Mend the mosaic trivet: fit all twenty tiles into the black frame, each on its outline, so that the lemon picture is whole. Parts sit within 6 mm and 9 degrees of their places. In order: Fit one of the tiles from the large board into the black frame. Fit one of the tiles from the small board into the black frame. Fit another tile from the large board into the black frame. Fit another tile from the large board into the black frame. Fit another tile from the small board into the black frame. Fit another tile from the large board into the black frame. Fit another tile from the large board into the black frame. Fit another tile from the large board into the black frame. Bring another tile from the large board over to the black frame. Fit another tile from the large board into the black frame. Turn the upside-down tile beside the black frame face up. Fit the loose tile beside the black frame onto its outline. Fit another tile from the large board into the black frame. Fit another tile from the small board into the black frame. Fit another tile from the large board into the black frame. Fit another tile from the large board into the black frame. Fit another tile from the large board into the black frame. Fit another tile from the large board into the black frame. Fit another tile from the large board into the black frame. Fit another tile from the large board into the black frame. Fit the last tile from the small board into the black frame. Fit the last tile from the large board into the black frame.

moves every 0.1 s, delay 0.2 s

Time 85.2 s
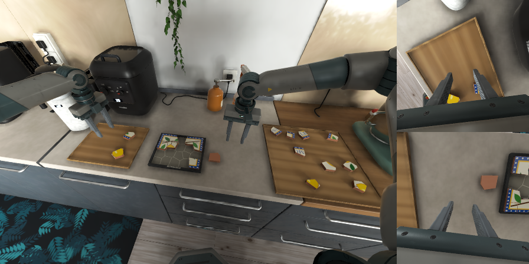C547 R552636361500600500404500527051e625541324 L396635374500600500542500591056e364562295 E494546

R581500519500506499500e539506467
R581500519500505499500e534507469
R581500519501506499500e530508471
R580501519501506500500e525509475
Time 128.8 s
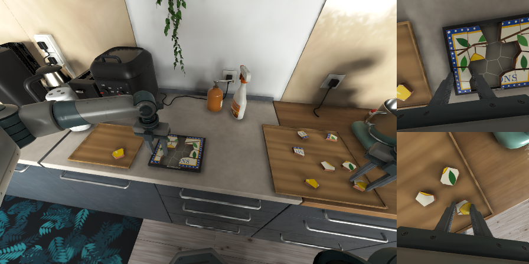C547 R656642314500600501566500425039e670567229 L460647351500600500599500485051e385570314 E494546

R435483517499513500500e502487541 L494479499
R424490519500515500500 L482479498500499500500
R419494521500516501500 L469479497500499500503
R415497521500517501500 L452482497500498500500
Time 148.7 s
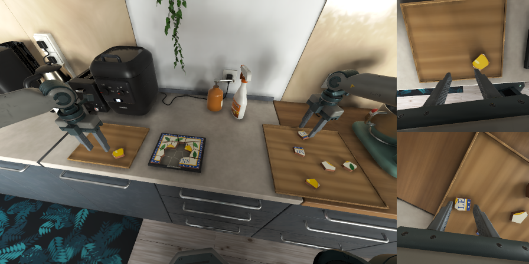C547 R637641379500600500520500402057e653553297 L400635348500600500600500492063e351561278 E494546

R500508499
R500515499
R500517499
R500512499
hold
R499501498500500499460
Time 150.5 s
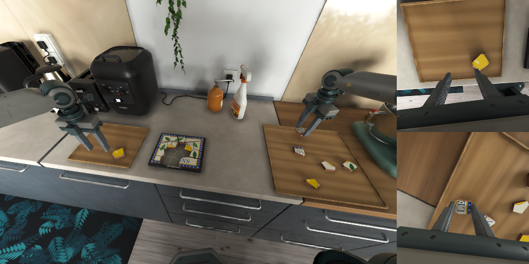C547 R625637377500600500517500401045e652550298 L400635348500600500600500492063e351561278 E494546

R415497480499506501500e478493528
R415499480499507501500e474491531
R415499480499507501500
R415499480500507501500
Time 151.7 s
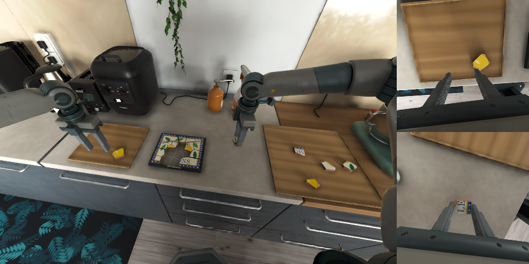C547 R542636358500600500495500400045e616544330 L400636348500600500600500492063e352561278 E494546

R416499480500506500500e423501528
R416499480500507500500e422500523
R416500480500507501500e419501518
R417502480500507501500
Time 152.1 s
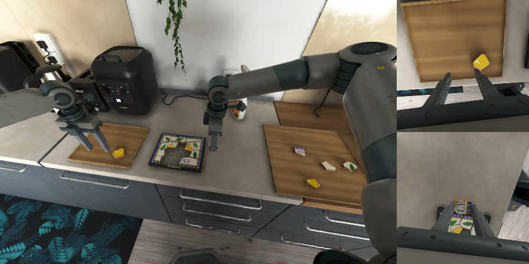C547 R514635352501600500487500401045e591544340 L400636348500600500600500492063e352561278 E494546

R422505481500506501500
R429509483501505501500
R441511486501504501500
R453512488501503501500
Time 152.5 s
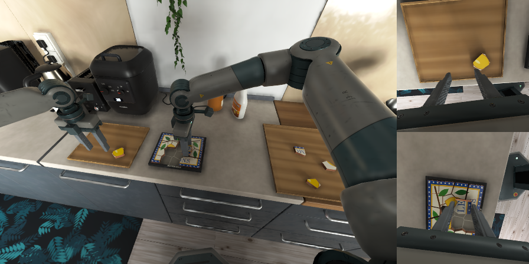C547 R487636346501600499480499402045e566545344 L400635348500600500600500492063e352560278 E494546

R469509492
R482506495500502501500
R492503497
R498501498
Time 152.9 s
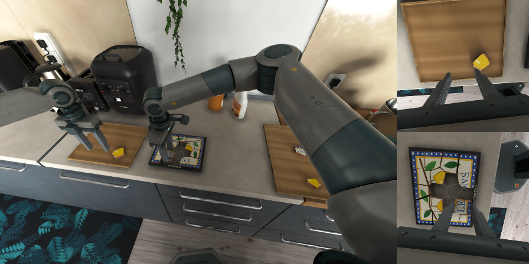C547 R472640342501600500477500403045e553548344 L400635348500600500600500492063e352560278 E494546

hold
hold
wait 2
R502499499
R503499499
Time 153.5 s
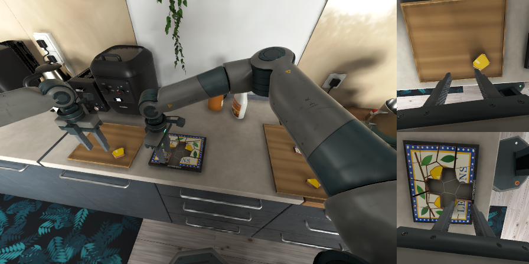C547 R470640342500600500475500403045e552549343 L400635348500600500600500492063e352560278 E494546

hold
R503499499
hold
hold
hold
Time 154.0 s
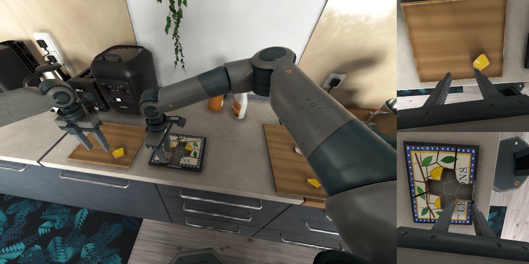C547 R471640342500600500475500403045e553549344 L400635348500600500600500492063e352560278 E494546

R501503499
R500506500501499500500
R500510499
R500511499
R499510498
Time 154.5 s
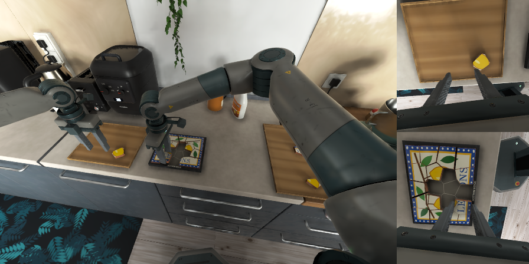C547 R471642342500600500476500403045e552550344 L400635348500600500600500492063e352560278 E494546

R498507498
R498504498
hold
hold
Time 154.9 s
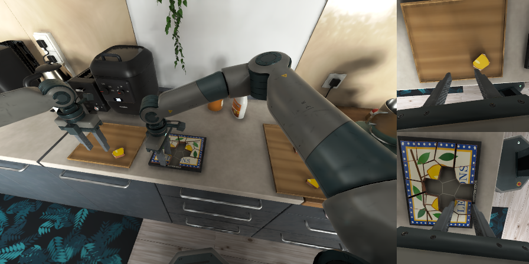C547 R470645342500600500476501403045e551552344 L400635348500600500600500492063e352560278 E494546

hold
R501499499500500500510
R501499499500500500505
hold
hold
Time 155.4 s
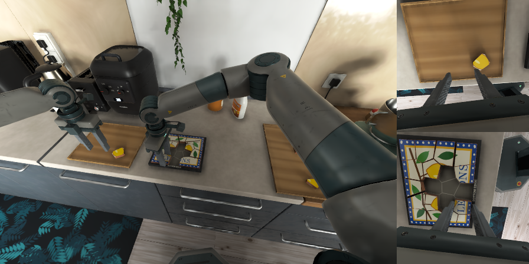C547 R470646342500600500476500403053e551552344 L400635348500600500600500492063e352560278 E494546

R501497499
R501492499
R503486499
R505481499
R514478498500499500500
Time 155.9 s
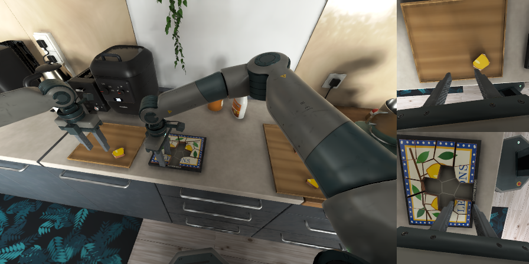C547 R470644342500600500476500403050e551551343 L400635348500600500600500492063e352560278 E494546

R527477498500497500500
R544480497500495500500e540482501
R560485497500494500500
R573490497500493500500
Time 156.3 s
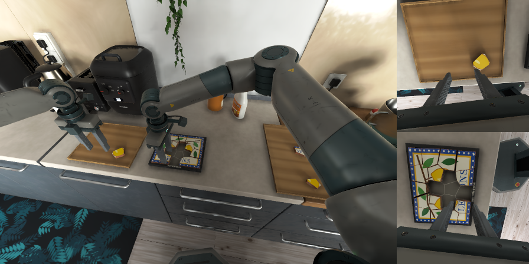C547 R475638342500600501478501402050e559546344 L400635348500600500600500492063e352560278 E494546

R581495496499492500500
R585497496499491500500
R586498496499491499500e581497483
R586499495500491499500e581497477
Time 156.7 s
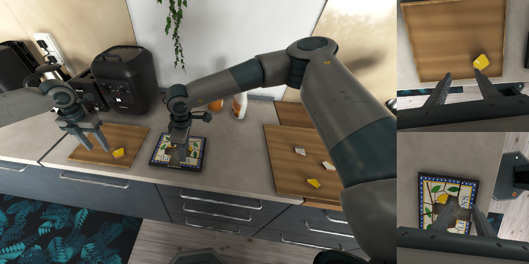C547 R494635341500600501485501401050e576543343 L400635348500600500600500492063e352560278 E494546

R586499495500491499500e580497471
R586500495500491499500e580500465
R586500496499491499500e579502459
R586500496499491499500e578505453
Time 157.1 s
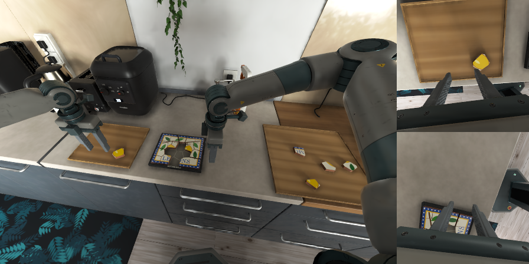C547 R526635340499600501497501400050e611543333 L400636348500600500600500492063e352561278 E494546

R586500495499492499500e573505448
R586499495500492499500e570506442
R586499496500491499500e565507438
R586499496500491500500e559510434
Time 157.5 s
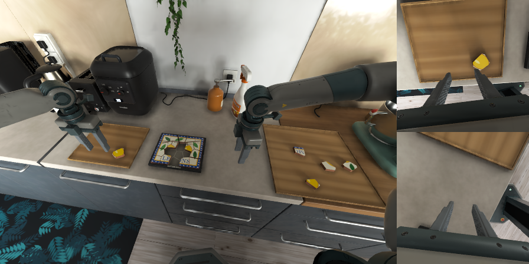C547 R554635339500600500507500400050e636544316 L400636348500600500600500492063e351561278 E494546

R585499496500491500500e552511433
R585500495500491499500e548513431
R585500496500491499500e539515434
R585499496500491499500e534516434
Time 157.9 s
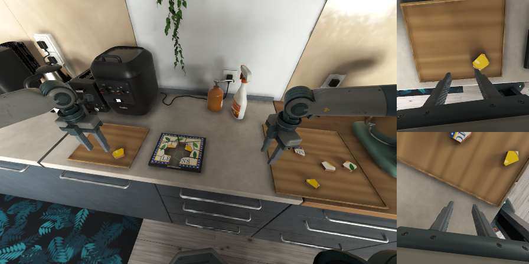C547 R582635338499600500517500401050e655548292 L400636348500600500600500492063e351561278 E494546

R586499496500491499500e527517438
R585499496500491499500e522517442
R585499496500491499500e516515448
R585500496500491499500
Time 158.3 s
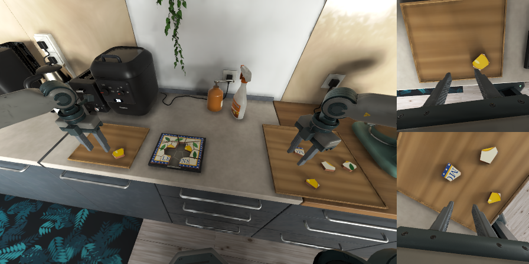C547 R606636337499600500526500403050e664552275 L400636348500600500600500492063e351561278 E494546

R585501496500491499500
R582504497501492499500
R577507497501492499500
R567510497500493498500
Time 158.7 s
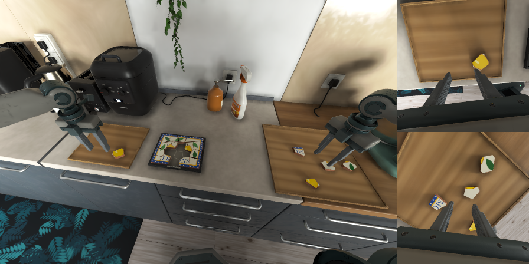C547 R638636336499600500537500407050e669558255 L400636348500600500600500492063e351561279 E494546

R555510498500494498500
R540509499500496498500
R525507499
R513503500
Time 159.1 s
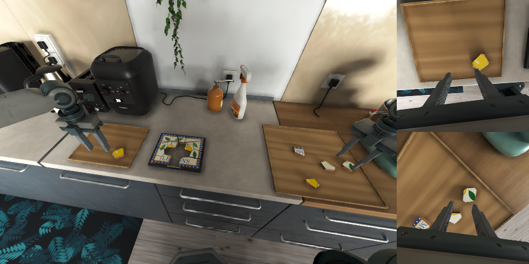C547 R658639335499600500543500410050e670560251 L400636348500600500600500492063e351561279 E494546

R505501499
R501499499500499500500
hold
hold
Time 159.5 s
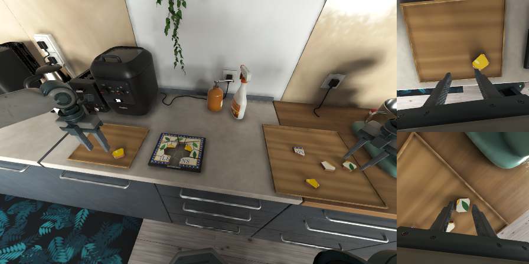C547 R665641335500600500545500411050e670560251 L400636348500600500600500492063e351561279 E494546

hold
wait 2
R498499499
R497499499
hold
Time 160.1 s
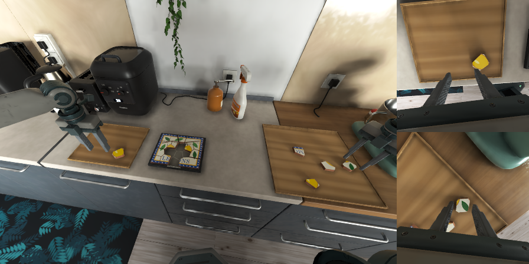C547 R665641335500600500546500411050e670560251 L400636348500600500600500492063e351561279 E494546

hold
hold
R500507499
R500515498
R500517498
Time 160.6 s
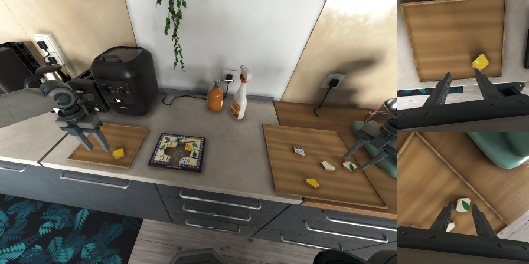C547 R664641335500600500546500411050e670560251 L400636348500600500600500492063e351561279 E494546

R500512499
hold
R499501499501501500460
R499499499501501500460
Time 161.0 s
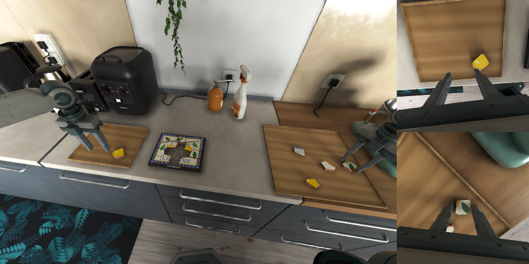C547 R665646335500600500546500411050e670560252 L400636348500600500600500492063e351561279 E494546

R499498499500500500461
R499498499500500500500
R499497499
R497489499500501499500
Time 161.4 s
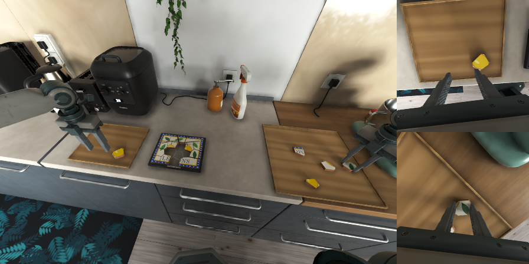C547 R665647335500600500545500411037e670560252 L400636348500600500600500492063e351561279 E494546

R493480500500502499500
R481473502500507500500
R466472503500512500500
R448476506500519500500
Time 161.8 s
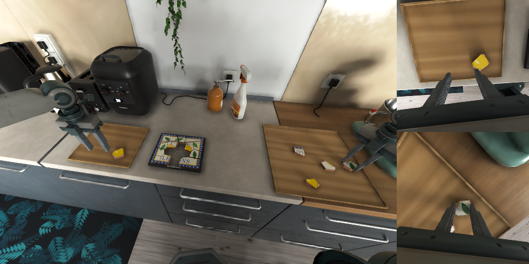C547 R664644335500600500545500410037e670560251 L400636348500600500600500492063e351561279 E494546

R434482508500524500500
R424489510500528500500
R418495510500530501500
R415498510500531501500
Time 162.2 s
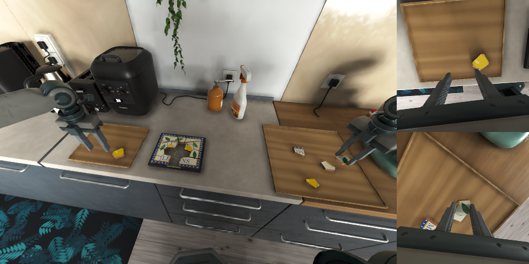C547 R647636337501600500524500403037e669558257 L400636348500600500600500492063e351561279 E494546

R414499510500532501500
R414499510500532501500e479478560 Le500500501
R414499510500532501500e473474565
R414498511500532501500e467472568
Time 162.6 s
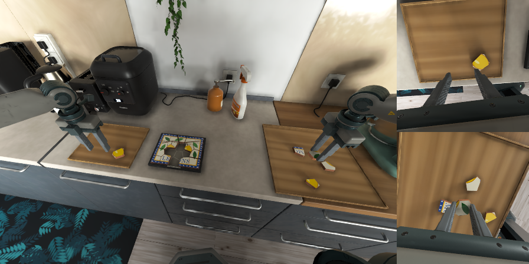C547 R619635341501600500489500401037e665555273 L400636348500600500600500492063e351561279 E494546

R413498510500533501500
R414499510500532501500
R415498510501532501500
R415499510501532501500e444490567
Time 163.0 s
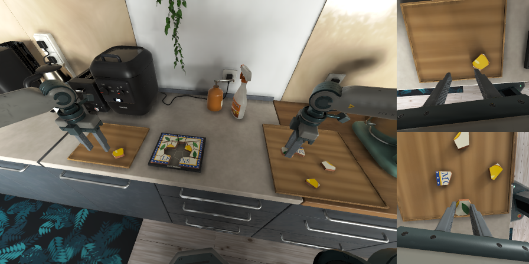C547 R591635345501600500454500411037e653546296 L400635348500600500600500492063e351560278 E494546

R415499510501532500500e439492565
R415499511500532501500e434492561
R415499510500532501500e431496556
R415499510500532501500e427497551
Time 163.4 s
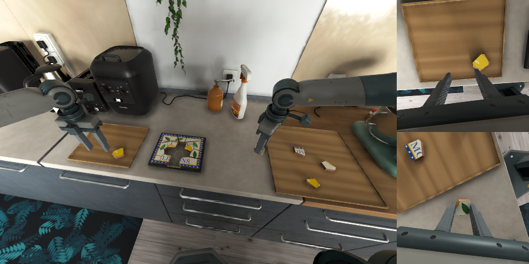C547 R563635349501600500425501433037e634543317 L400635348500600500600500492063e351561278 E494546

R415499510501532500500e425498546
R415499510501532500500e421499541
R415499511501532501500e420502535
R416500510501532501500e420503529
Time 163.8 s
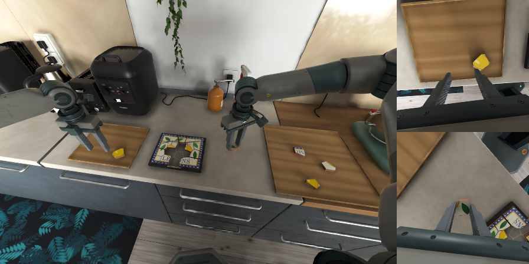C547 R535635352501600500407501464037e610542333 L400636348500600500600500492063e352561278 E494546

R417502510501531501500e421505523
R422505510501530501500
R428509509501527501500
R441511507501523501500
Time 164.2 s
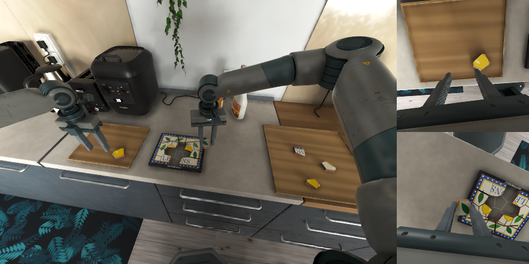C547 R507636356501600500400501500037e584543342 L400635348500600500600500492063e352561278 E494546

R453512505501518501500
R470509504501512501500
R482506502500507501500
hold
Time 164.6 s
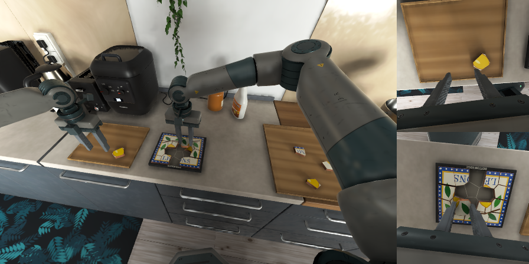C547 R488639359501600500403501525037e567546344 L400635348500600500600500492063e352560278 E494546

hold
hold
hold
hold
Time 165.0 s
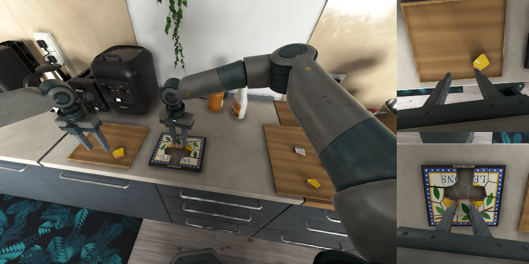C547 R484640359500600500404500529037e565547344 L400635348500600500600500492063e352560278 E494546

hold
R503500499
hold
R503499499
R502499499
hold
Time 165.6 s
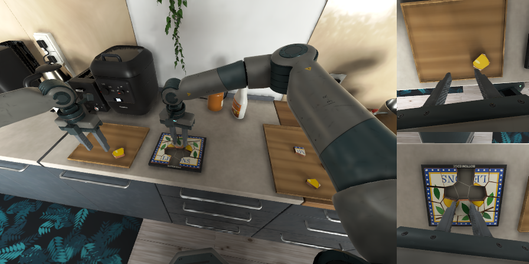C547 R485641359500600500404500529037e565547344 L400635348500600500600500492063e352560278 E494546

hold
R501503499
R501507499
R501510499
R501509499
R501507500
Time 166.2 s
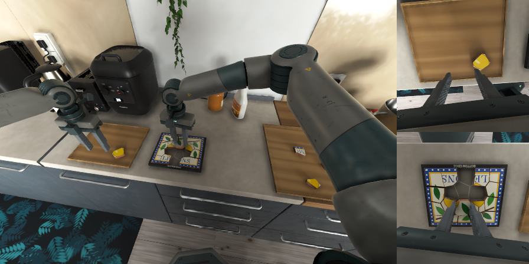C547 R485642359500600500404500529037e565549344 L400635348500600500600500492063e352560278 E494546

R502504500
hold
R502500500501500500500
R501499500
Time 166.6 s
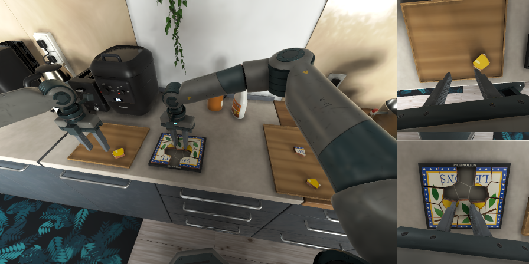C547 R485645360500600500404500529037e565550344 L400635348500600500600500492063e352560278 E494546

hold
hold
hold
R501499499500500500510
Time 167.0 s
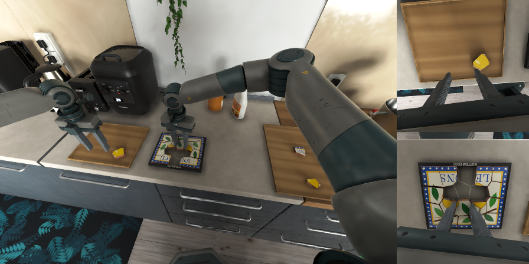C547 R485645360500600500404500529037e565550344 L400635348500600500600500492063e352560278 E494546

R501499499500500500506
hold
hold
R503495499
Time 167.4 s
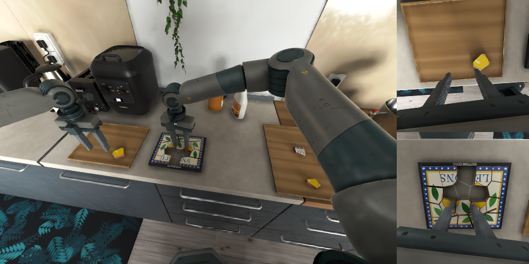C547 R485645360500600500404500529043e564550344 L400635348500600500600500492063e352560278 E494546

R505486499500501500500
R513478498500503500500
R526475497500508500500
R543477496500513500503e539481496
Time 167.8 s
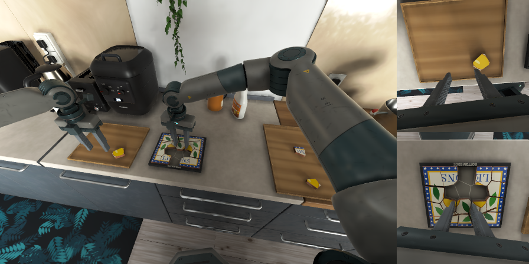C547 R486642360500600500405500530043e566548344 L400635348500600500600500492063e352560278 E494546

R560482496500518500500e554483493
R572488495500521500504e565486489
R580494495499524500500e573491484
R583498494499525500503
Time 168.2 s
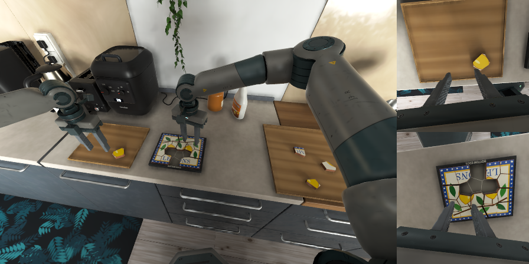C547 R503636359500600501412500547048e583542342 L400636348500600500600500492063e352560278 E494546

R584499495499525500500
R584499494500525500503
R585499494500526500500
R585499494500526499503e568500462
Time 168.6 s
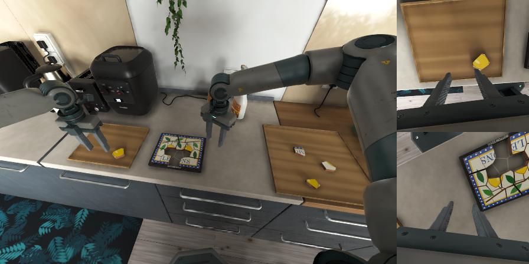C547 R530635358500600500428499570054e608541334 L400636348500600500600500492063e352560278 E494546

R585499494499526499500e565501458
R584499494499525499500e561501455
R584500494500525500500
R584500495500525499500
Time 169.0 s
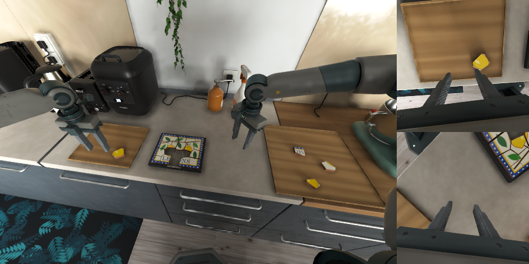C547 R557635356500600500452500588057e631541320 L400636348500600500600500492063e351561278 E494546

R585500494500526499500
R584500495500526499500e544509448
R584501495500526500500e540509447
R581504495500525500500
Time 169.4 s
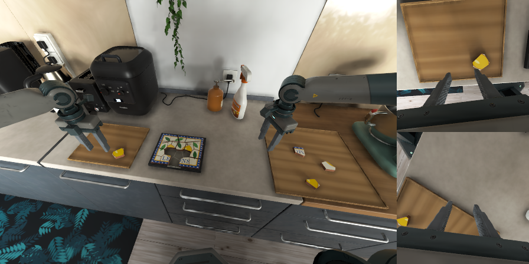C547 R585635355500600500480499598057e649544302 L400636348500600500600500492063e351561278 E494546

R576507495500523499500
R566510495500520499500
R554511496500516499500
R539510497500512499500
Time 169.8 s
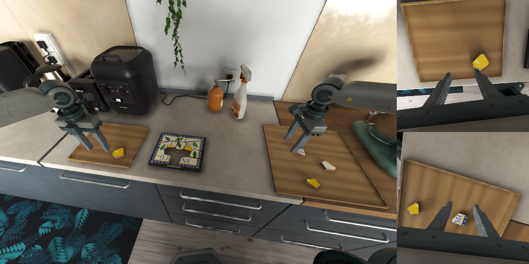C547 R611637354499600500507500600057e659548286 L400635348500600500600500492063e351560278 E494546

R525507497500508499500
R513504498
hold
R501500499
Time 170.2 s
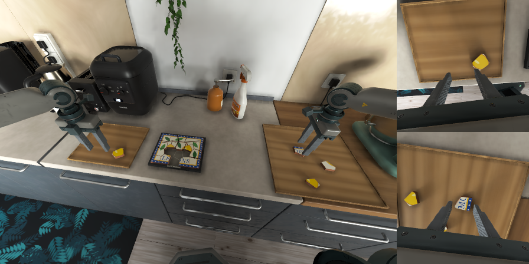C547 R621640353500600500518500598057e662551280 L400635348500600500600500492063e351560278 E494546

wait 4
R498499499
hold
hold
hold
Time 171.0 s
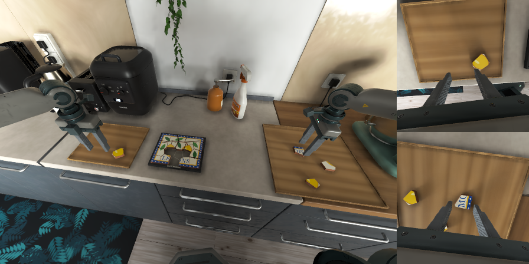C547 R622641353500600500518500598057e662551280 L400635348500600500600500492063e351560278 E494546

R499498499
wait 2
R499508499
R499516499
R500518499
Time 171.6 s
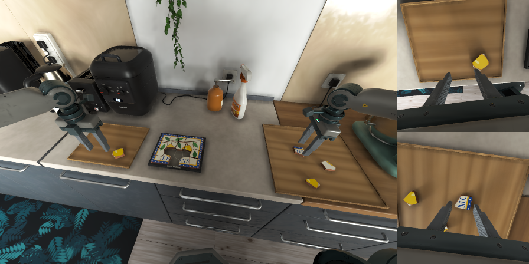C547 R621641353500600500518500598057e662551281 L400635348500600500600500492063e351560278 E494546

R500512500
R500505500
R500502499500500500460
R500500498500500500460
